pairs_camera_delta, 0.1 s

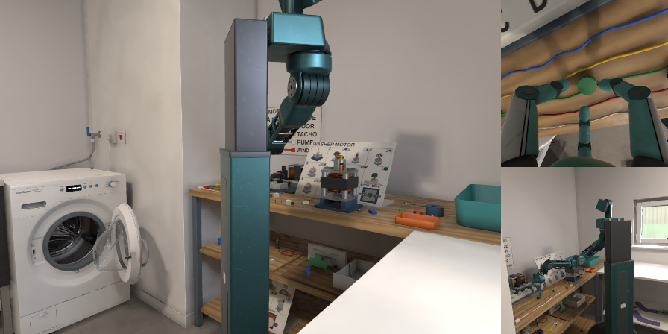R 5 82 1605, 0 97 23, -3 23 -97, 54, tips 0 -35 152, 30 17 152, -31 18 153. Base. Camera 296, 0 -99 -10

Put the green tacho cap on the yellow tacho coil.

position x=+3 y=+22 z=+2 rotation rx=-0.1 ry=+0.0 rz=+0.0 grip=+1 thumb thumb_x=+0 thumb_y=+0 thumb_z=+0 index index_x=+0 index_y=+0 index_z=+1 middle middle_x=+0 middle_y=+0 middle_z=+0 | base forward=+0 left=+0 turn_left=+0.0
